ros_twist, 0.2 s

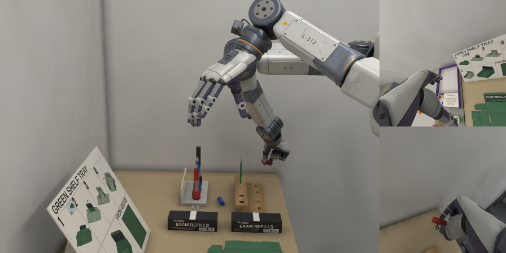R 114 -616 83, 10 -40 -91, -96 -28 2, 4, tips 16 33 124, 15 61 125, 7 44 68, -10 41 61, -21 40 55. L 625 -9 451, 0 0 -100, -100 0 0, 96, tips 15 12 123, 21 -106 124, 4 -106 125, -13 -107 122, -28 -104 102. Base. Camera 1090 915 718, -38 -88 -27, -92 40 0

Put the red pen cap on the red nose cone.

right_twist: {linear: {x: 0.004, y: 0.005, z: 0.197}, angular: {x: 0.25, y: 0.07, z: 0.48}}
right_gripper: {position: 0.000}
right_thumb: {thumb_x: 0.000, thumb_y: 0.000, thumb_z: 0.000}
right_index: {index_x: 0.000, index_y: 0.000, index_z: 0.000}
right_middle: {middle_x: 0.000, middle_y: 0.000, middle_z: 0.000}
right_ring: {ring_x: 0.000, ring_y: 0.000, ring_z: 0.000}
right_little: {little_x: 0.000, little_y: 0.000, little_z: 0.000}
left_twist: {linear: {x: 0.000, y: 0.000, z: 0.000}, angular: {x: 0.00, y: 0.00, z: 0.00}}
left_gripper: {position: 0.096}
left_thumb: {thumb_x: 0.000, thumb_y: 0.000, thumb_z: 0.000}
left_index: {index_x: 0.000, index_y: 0.000, index_z: 0.000}
left_middle: {middle_x: 0.000, middle_y: 0.000, middle_z: 0.000}
left_ring: {ring_x: 0.000, ring_y: 0.000, ring_z: 0.000}
left_little: {little_x: 0.000, little_y: 0.000, little_z: 0.000}
cmd_vel: {linear: {x: 0.000, y: 0.000}, angular: {z: 0.00}}
